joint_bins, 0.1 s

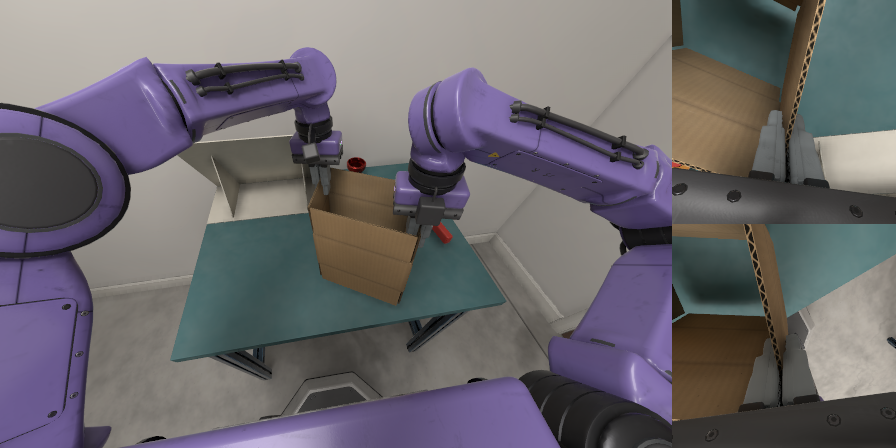R joints 114 56 98 124 -5 -141 -33, 345 -186 248, -7 -6 -100, -32 -94 8, 7. L joints 137 -8 41 62 14 -98 51, 522 -37 232, -8 -6 -99, 32 94 -9, 7. Torso joints 640. Base. Head -8 50. Camera 127 -11 571, 64 -9 -77, -14 -99 0

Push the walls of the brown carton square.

124 132 134 135 127 127 114 0 130 125 127 128 128 128 146 1 128 128 128 128 128 128
